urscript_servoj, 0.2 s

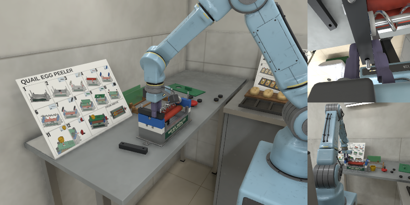R joints -20 27 -3 107 -13 53 2, 518 144 129, 1 0 -100, 0 -100 0, 19. Torso joints 585. Base. Camera 109 756 474, 52 -77 -38, -83 -56 0
servoj([-0.3463, 0.4771, -0.0524, 1.8649, -0.2201, 0.9271, 0.0409])
rq_move(188)
set_torso([0.585])
set_base([0.000, 0.000, 0.0000])

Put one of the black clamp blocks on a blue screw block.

servoj([-0.3463, 0.4854, -0.0521, 1.8700, -0.2147, 0.9095, 0.0464])
rq_move(255)
set_base([0.000, 0.000, 0.0001])
